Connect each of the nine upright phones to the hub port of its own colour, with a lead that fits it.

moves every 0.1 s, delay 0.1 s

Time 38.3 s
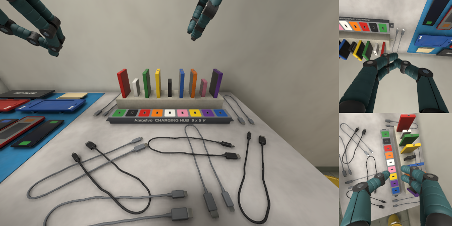C533 R514498329462590522511481598023t500479646i512519647m488519647e600461276 L437505319500582557400500500000t500506641i512496646m488496646e374444247 E500533

R486506477491493485500e470483512 Lt500493497i500506497m500506497
R489503479492494486500e472484509 Lt500505502i500498501m500498501
R492501482494495487500e475484507 Lt500505503
R494499485495496488500e478485505 Li500497501m500497501
R497500487496497489500e481489504
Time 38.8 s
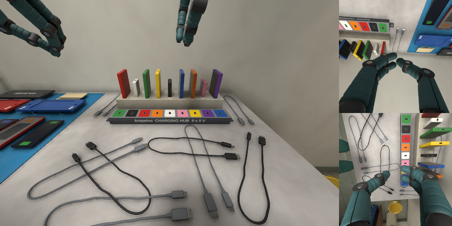C533 R508500317486599505496494600023t500479646i512520647m488519647e585451281 L437505319501582557400500501000t500511644i512494647m488494647e374444247 E500533

R498498489497497491500e484490502 Lt500499501i500501500m500501500
R499498492498498493500e488492501
R499499494498499495500e491494501 Lt500498501m500501500
R499500496499499497500 Lt500497501
Lt500496500
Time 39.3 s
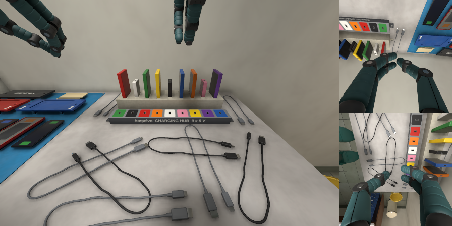C533 R507500313499600500492500600023t500479646i512520647m488520647e577447283 L437505319501582557400500501000t500510645i512495647m488495647e374444247 E500533

Lt500496499i500502499m500502499
Lt500485492i500513493m500513493
Lt500474483i500523487m500523487
Rt500494500i500507500m500507500 Lt500469477i500527483m500527483
R500506500t500485494i500514487m500514487 Lt500478483i500518488m500518488
